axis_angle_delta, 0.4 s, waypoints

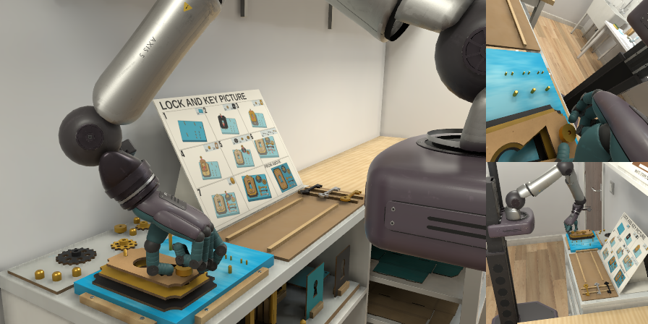R 406 118 45, 0 0 -100, -77 -64 0, 19, tips 17 23 107, 17 70 107, 6 44 72, -10 40 63, -22 39 57. Base. Camera 7 582 346, 53 -82 -22, -84 -55 0

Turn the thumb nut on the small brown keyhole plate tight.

position: 0.0 -0.2 0.0; rotation: 0.00 0.00 1.00 57.5; gripper: 1.8; thumb: 0.1 0.0 0.0; index: 0.0 0.0 0.0; middle: 0.1 -0.1 0.2; ring: 0.0 0.0 0.2; little: 0.1 0.0 0.2
base: 0.0 0.0 0.0
